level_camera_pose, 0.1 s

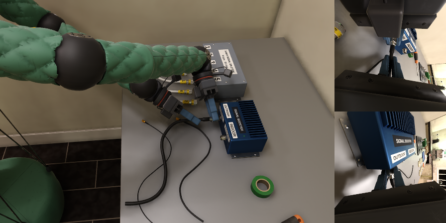R 159 743 637, 25 55 -80, 5 -83 -56, 19. L 97 747 627, 82 45 -34, 7 -67 -74, 9. Camera 1637, 0 75 67, 100 0 0
R540686409525555420505417444019 L524687407582545466507433426009

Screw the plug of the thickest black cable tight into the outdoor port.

R539686409524570432507429430009 L524687407583545466507433426007
